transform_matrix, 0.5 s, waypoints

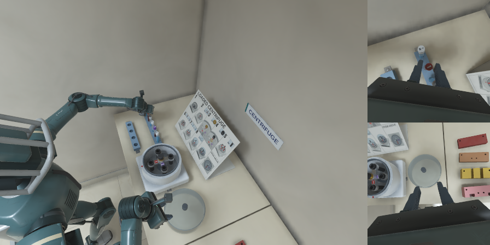R 409 -263 250, 50 0 -87, -1 -100 0, 43. L 622 375 106, 38 40 -83, 73 -69 0, 30. Base. Camera 300 -518 1050, 37 55 -75, 85 -52 3
right matrix: 0.866 -0.007 0.499 0.409 -0.008 -1.000 -0.002 -0.263 0.499 -0.003 -0.866 0.250; gripper: 0.043
left matrix: 0.570 0.728 0.379 0.622 0.606 -0.685 0.404 0.375 0.554 0.000 -0.832 0.106; gripper: 0.030
base: 0.000 0.000 0.000

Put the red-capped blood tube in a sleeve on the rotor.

left matrix: 0.570 0.728 0.379 0.622 0.606 -0.685 0.404 0.375 0.554 0.000 -0.833 0.107; gripper: 0.000
